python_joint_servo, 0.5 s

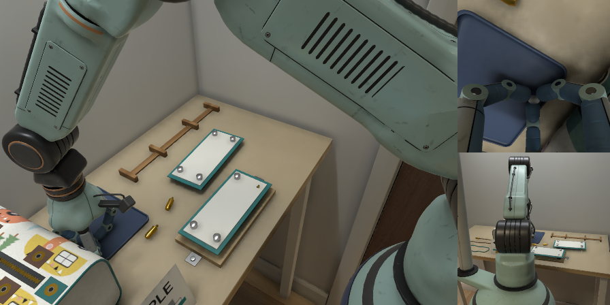R joints -28 45 91 -6 38 -68, 465 263 3, 0 0 -100, -18 98 0, 10, tips 0 -13 132, 11 6 132, -12 6 132. Torso joints 279. Base. Camera 12 346 540, 54 -54 -65, -72 -69 -3
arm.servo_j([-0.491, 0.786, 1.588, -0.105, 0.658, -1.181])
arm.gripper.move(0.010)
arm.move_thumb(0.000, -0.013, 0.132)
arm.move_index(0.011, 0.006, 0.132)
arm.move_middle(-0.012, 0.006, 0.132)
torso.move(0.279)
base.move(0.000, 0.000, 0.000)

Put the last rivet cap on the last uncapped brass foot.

arm.servo_j([-0.482, 0.680, 1.642, -0.095, 0.708, -1.082])
arm.gripper.move(0.000)
arm.move_thumb(0.000, -0.010, 0.130)
arm.move_index(0.006, 0.003, 0.129)
arm.move_middle(-0.006, 0.003, 0.129)
